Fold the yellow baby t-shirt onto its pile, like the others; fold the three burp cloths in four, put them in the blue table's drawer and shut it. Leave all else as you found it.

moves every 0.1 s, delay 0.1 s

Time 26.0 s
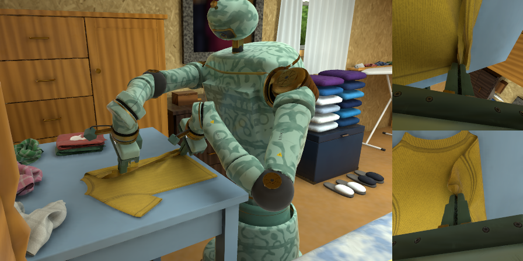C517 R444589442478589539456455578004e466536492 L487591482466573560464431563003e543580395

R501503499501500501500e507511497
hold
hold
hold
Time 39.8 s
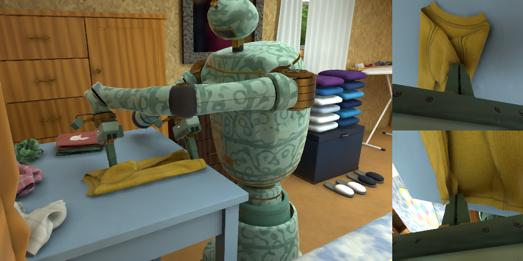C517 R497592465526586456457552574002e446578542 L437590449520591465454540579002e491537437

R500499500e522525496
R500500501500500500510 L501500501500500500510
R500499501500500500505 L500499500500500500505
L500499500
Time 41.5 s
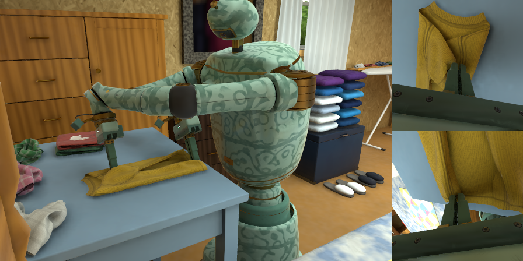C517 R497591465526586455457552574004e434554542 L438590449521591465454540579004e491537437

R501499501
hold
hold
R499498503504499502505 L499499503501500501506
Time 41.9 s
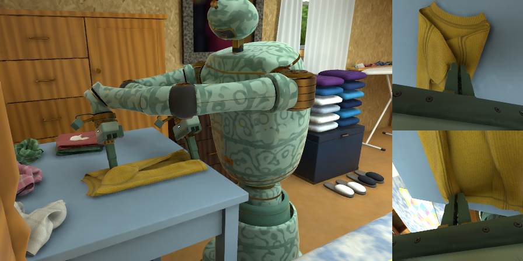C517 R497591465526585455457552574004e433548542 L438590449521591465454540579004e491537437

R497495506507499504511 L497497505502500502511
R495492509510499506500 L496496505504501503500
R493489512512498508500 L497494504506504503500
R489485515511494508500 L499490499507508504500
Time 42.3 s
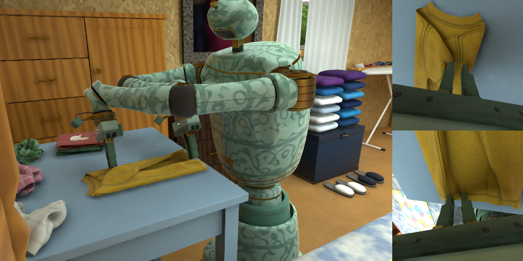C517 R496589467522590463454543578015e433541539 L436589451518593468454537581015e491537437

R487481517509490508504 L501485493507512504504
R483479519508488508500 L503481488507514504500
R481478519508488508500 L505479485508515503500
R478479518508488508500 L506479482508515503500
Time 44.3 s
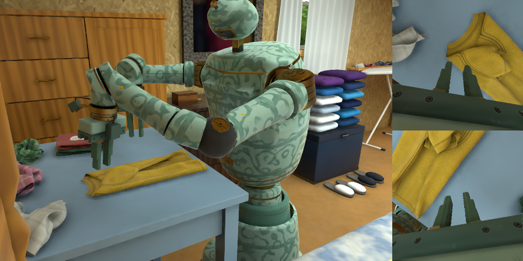C517 R447574477503599483400504508022e430533555 L438576422485599503554506584023e509551404

R470501485496485503503 L495502493502516502500
R471501485497485503500 L495502494501515502500
R473502483498486503500 L495503496501514501500
R476506478499486502500 L495505498501512500500
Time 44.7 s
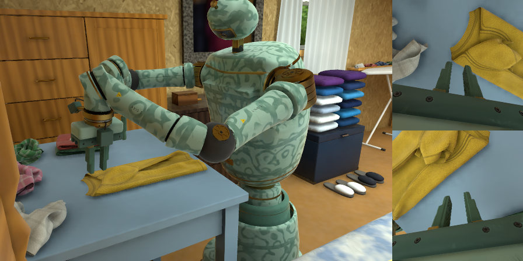C517 R433575470503598479401500484025e430539550 L435578418484598510574506567023e509554406

R478510472500486502500 L496508498500509500500
R481515464501487502500 L496513499500507500500
R484518459501487502500 L495515500500506499500
R487520457501488503500 L495516501500506499500
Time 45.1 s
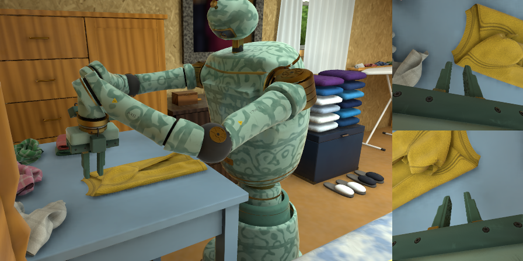C517 R423580458506598481406499465025e434543534 L433582418486598513582504557023e507556409

R489519460500489503500 L495515502499506500500
R492516467500491502500 L497512502499504500500
R495511476500494502500 L498508502500503500500
R498505486
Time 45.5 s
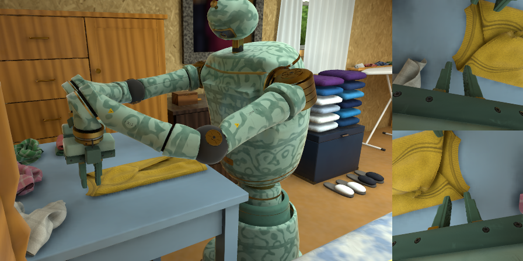C517 R419588443507598484413498451025e442544517 L431588418488598513586504551023e506558412

hold
R500498499499500501500
hold
R501499500 L500500500
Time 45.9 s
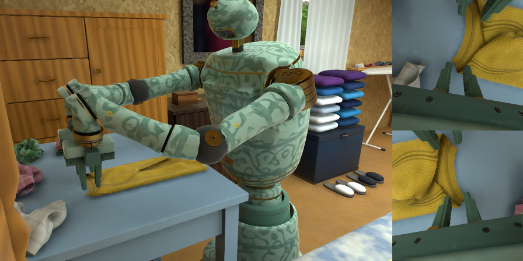C517 R418589441506598484414497449025e443544516 L431589418488598514587504550023e506558412

hold
hold
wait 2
L501498501
R501498500
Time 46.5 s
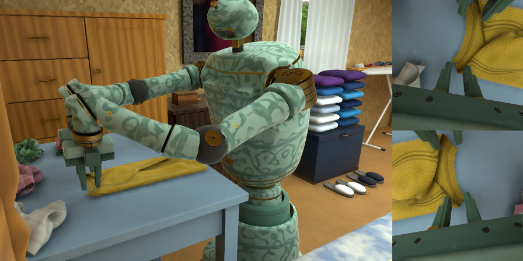C517 R418589441506598484414497450025e443544516 L431589418488598514587504550023e506558412

hold
hold
hold
R500503503502500499500 L501502502500500497500
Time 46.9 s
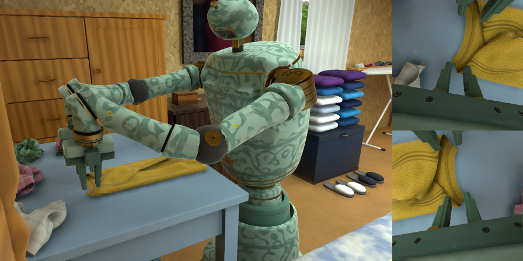C517 R418589441506598484414497450025e443544516 L431588419488598514587504550023e506558412

R500508506506500496500 L502508504500499493500
R500510506506500496500 L502510505500499492500
R500507503 L501508503
R500504502 L501504501
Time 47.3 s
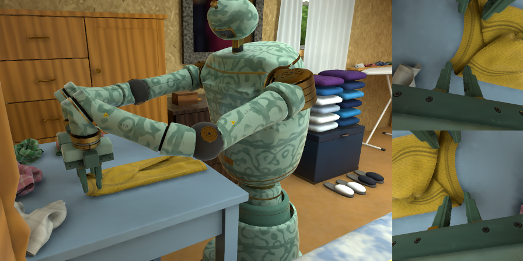C517 R418592442510599490414503450025e445544512 L431592420496599514586496551023e503556415

R501503501 L501503501
R501504500 L501503501
R501504500 L500504501
R501503500 L500504501
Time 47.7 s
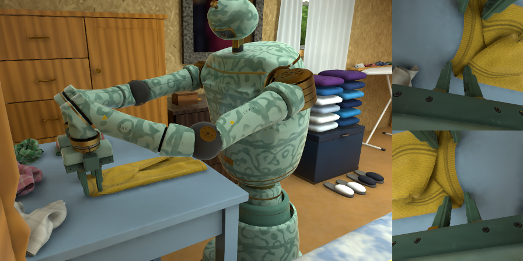C517 R418594443510599490414503450025e445544513 L431593420496599514586496551023e503557416

R501503500 L500503501
R501503499500500500497 L500504501
R501503499
R501503499500500500497 L501503501500500500496
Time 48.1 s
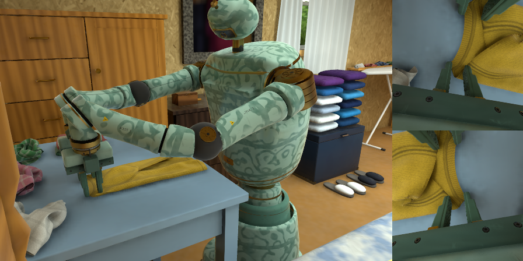C517 R419594442510599490414503450022e446545512 L431594420496599514586496550023e503557416

L500504501
L500504500
hold
R500504499500501500497 L500504500500500500497
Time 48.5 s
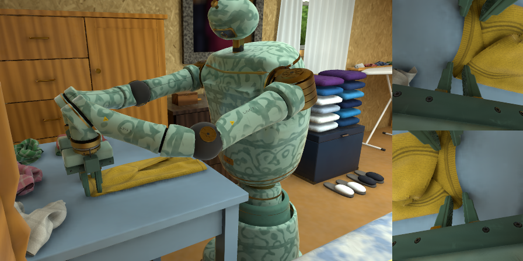C517 R419594443510599490414503450019e446545512 L431594421496599514586496550019e503557416

L500503500500500500497
R499503499500500500500 L500503500500500500497
hold
R500503500500500500496 L500504499500500500497
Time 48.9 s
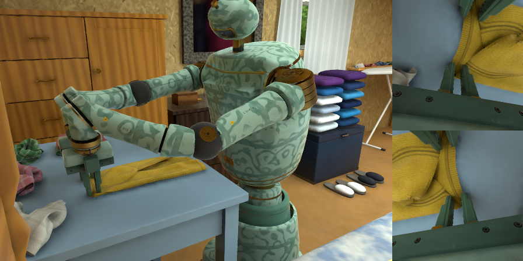C517 R419594442510599490414504450017e446545511 L431594421497599514586496550013e503557416

R500503500
hold
hold
R500504500500500500497 L500504499499500501497
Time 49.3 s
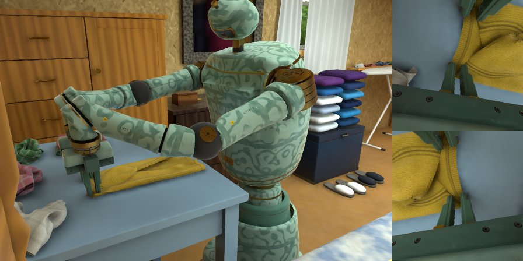C517 R419594442510599490414504450013e446545512 L431594421497599514586496550010e503557416

R500504500500500500505 L500504499499500501507
L500504499500500500500
hold
R499504499500500500506 L500504500500500500497
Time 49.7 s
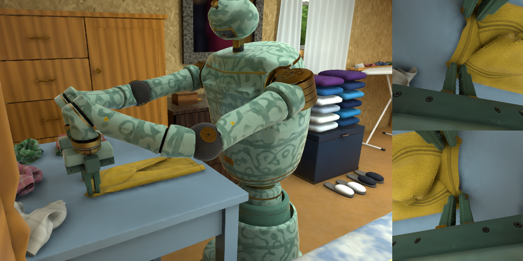C517 R419594443510599490414504450008e446545512 L431594421496599514586496550008e503557416

hold
R499503500
hold
R499504500 L500504500500500500506
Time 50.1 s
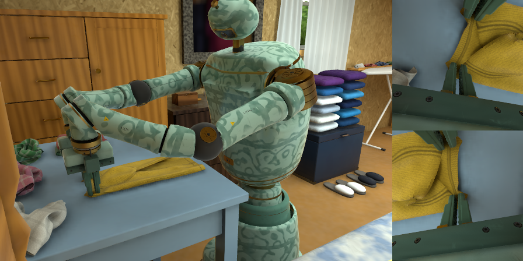C517 R419594442510599491414504450005e446544511 L431594421496599514586497550008e503558416

hold
hold
hold
R500504500499500500490 L500504499500500499495
hold
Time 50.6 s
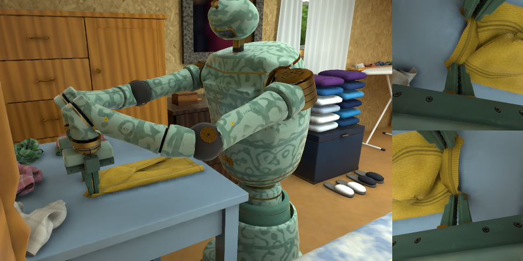C517 R419594442510599491414504450005e446544511 L431594421496599513586497550003e503558416

R499504500
hold
hold
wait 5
R499500500501500501510 L500500500499500500510
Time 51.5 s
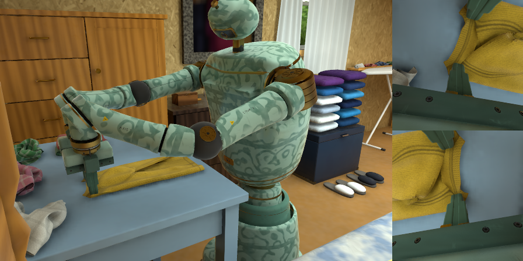C517 R419594442510599490414504450000e446545512 L431594421497599514587496550000e503557416

R500496500502500501513 L500496500499500499513
R502493501503500501500 L501493500499500498500
R504491502504500500519 L502491502498500498519
R505494503504500500500 L504494503498500498500
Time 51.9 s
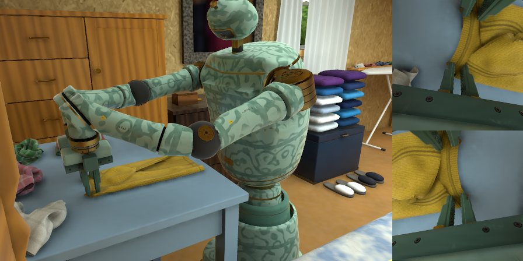C517 R419593442510599492414504450013e446544511 L431593421498599513586495550013e502556416

R506499503503500500500 L504500504499500497500
R504504502 L503504503
R502506501 L501505502
L501504500
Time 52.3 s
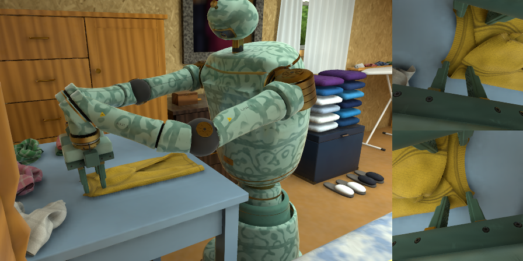C517 R421593443510599496414507450032e447543510 L432593422501599511586493550032e502555417

L501502500
hold
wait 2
R501501500
R501502500 L501501501
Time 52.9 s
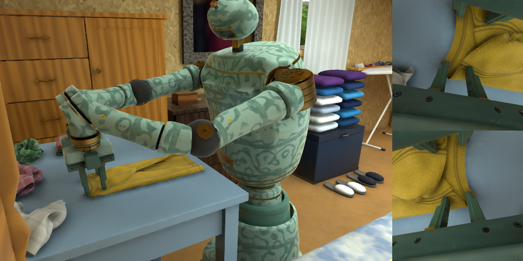C517 R421593443510599496414507450032e447544510 L433594422501599511586493550032e502556417

R501503500 L501503501
R501503500 L500504501
R501504500 L500504500
R501505500
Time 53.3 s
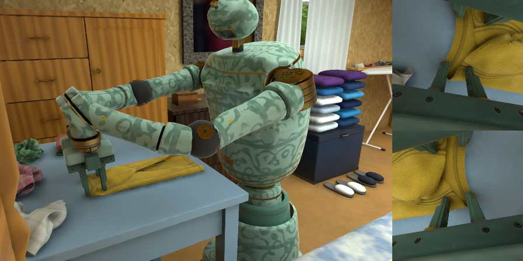C517 R421594443510599496414507450032e447544510 L433594422501599511586493550032e502556417

L501504500
hold
L500504501
R501504501
hold
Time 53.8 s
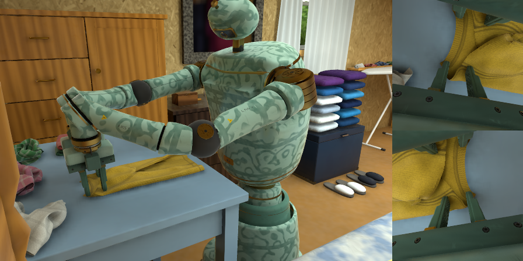C517 R421594443509600496414506450032e447544510 L433594422501599511586494550032e502556417

hold
R500503500501500499496 L501504500500500500496
hold
L500503500
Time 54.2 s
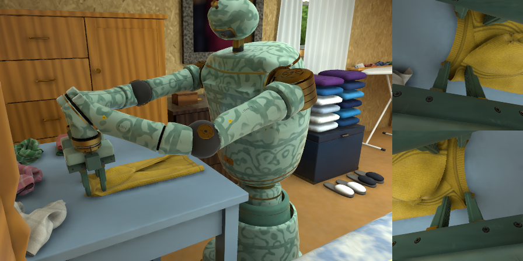C517 R421594443509600496414506450029e447544510 L433594422501599510586494550028e502556417

hold
R501504500500500499496 L500504500501500499496
hold
R500504501500500500497 L500503500500500500500
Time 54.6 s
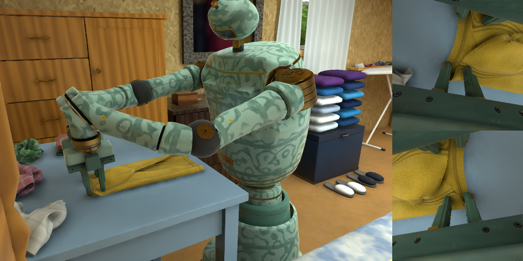C517 R421594443510599496414507450025e447544510 L433594422501599511586493550025e502556417

hold
R500504500500500500497 L501504500500500500496
hold
L500504500500500500497
